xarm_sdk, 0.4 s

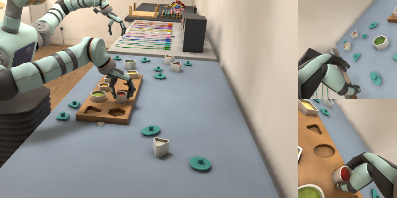R 629 -227 47, 0 0 -100, 94 34 0, 34, tips 13 15 104, 17 63 105, 3 62 105. L 503 378 141, 0 0 -100, -100 0 0, 49, tips 13 -9 104, 18 -70 105, 4 -70 105. Base. Camera 771 -1133 463, -4 91 -42, 100 7 5
right.set_servo_cartesian([629.1, -227.1, 46.9, 179.8, 0.2, 109.9])
right.set_gripper_position(359)
right.move_thumb(12.8, 15.5, 104.1)
right.move_index(16.9, 62.5, 105.2)
right.move_middle(3.3, 61.7, 105.0)
left.set_servo_cartesian([502.8, 377.9, 140.7, 180.0, -0.2, -89.8])
left.set_gripper_position(516)
left.move_thumb(13.0, -8.6, 104.2)
left.move_index(18.2, -70.1, 105.4)
left.move_middle(3.9, -70.1, 104.8)
base.move(0.0, 0.0, 0.0)

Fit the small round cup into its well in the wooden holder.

right.set_servo_cartesian([628.3, -226.3, 29.2, 180.2, 0.3, 109.9])
right.set_gripper_position(198)
right.move_thumb(15.8, 44.6, 95.0)
right.move_index(17.3, 42.2, 100.1)
right.move_middle(3.8, 52.0, 102.1)
left.set_servo_cartesian([503.9, 377.9, 140.6, 179.9, -0.2, -89.8])
left.set_gripper_position(519)
left.move_thumb(13.0, -8.3, 104.2)
left.move_index(18.2, -70.3, 105.4)
left.move_middle(3.9, -70.3, 104.8)
